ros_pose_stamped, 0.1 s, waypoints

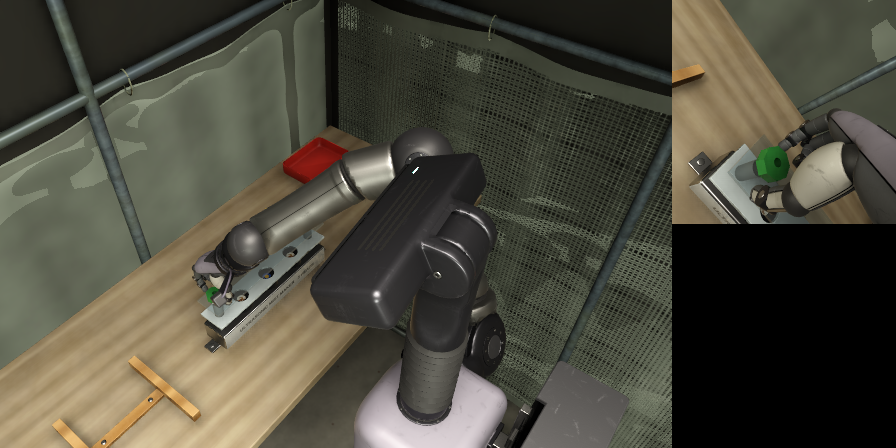R 494 -33 132, -1 0 -100, 100 8 -1, 27, tips 12 12 104, 13 67 105, 5 37 63, -9 34 55. Base. Camera -95 355 977, 44 -55 -71, -79 -62 -1
pose: {position: {x: 0.4943, y: -0.0333, z: 0.1325}, orientation: {x: -0.677, y: -0.736, z: 0.006, w: 0.003}}
gripper: {position: 0.0269}
thumb: {thumb_x: 0.0120, thumb_y: 0.0124, thumb_z: 0.1043}
index: {index_x: 0.0125, index_y: 0.0670, index_z: 0.1053}
middle: {middle_x: 0.0054, middle_y: 0.0367, middle_z: 0.0625}
ring: {ring_x: -0.0085, ring_y: 0.0342, ring_z: 0.0551}
base: {forward: 0.0000, left: 0.0000, turn_left: 0.000}

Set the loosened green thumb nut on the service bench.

pose: {position: {x: 0.4971, y: -0.0336, z: 0.1345}, orientation: {x: -0.911, y: -0.413, z: -0.002, w: -0.002}}
gripper: {position: 0.0281}
thumb: {thumb_x: 0.0116, thumb_y: 0.0119, thumb_z: 0.1043}
index: {index_x: 0.0123, index_y: 0.0667, index_z: 0.1055}
middle: {middle_x: 0.0047, middle_y: 0.0366, middle_z: 0.0625}
ring: {ring_x: -0.0086, ring_y: 0.0343, ring_z: 0.0547}
base: {forward: -0.0002, left: -0.0001, turn_left: 0.000}
